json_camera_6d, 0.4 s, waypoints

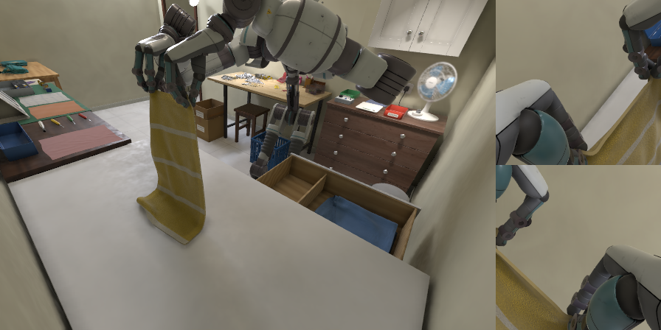R -297 -241 683, -20 95 24, -39 14 -91, 0, tips 21 45 154, 30 63 155, 5 60 154. L -162 -173 577, -15 86 50, 90 -10 43, 0, tips 17 -44 155, 26 -62 154, 6 -61 155. Base. Camera 736, 5 -83 -55
{"right": {"position": [-0.297, -0.241, 0.683], "rotation": [0.900, 0.275, -0.339, -0.387, 0.143, -0.911], "gripper": 0.000, "thumb": [0.021, 0.045, 0.154], "index": [0.030, 0.063, 0.155], "middle": [0.005, 0.060, 0.154]}, "left": {"position": [-0.162, -0.173, 0.577], "rotation": [-0.414, -0.510, 0.754, 0.898, -0.095, 0.429], "gripper": 0.000, "thumb": [0.017, -0.044, 0.155], "index": [0.026, -0.062, 0.154], "middle": [0.006, -0.061, 0.155]}, "base": [0.000, 0.000, 0.000]}

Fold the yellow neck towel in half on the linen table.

{"right": {"position": [-0.268, -0.232, 0.725], "rotation": [0.900, 0.279, -0.336, -0.396, 0.200, -0.896], "gripper": 0.000, "thumb": [0.024, 0.074, 0.142], "index": [0.029, 0.045, 0.147], "middle": [0.007, 0.052, 0.150]}, "left": {"position": [-0.133, -0.163, 0.619], "rotation": [-0.414, -0.513, 0.752, 0.892, -0.064, 0.448], "gripper": 0.000, "thumb": [0.024, -0.078, 0.142], "index": [0.029, -0.045, 0.147], "middle": [0.007, -0.053, 0.150]}, "base": [0.000, 0.000, 0.000]}
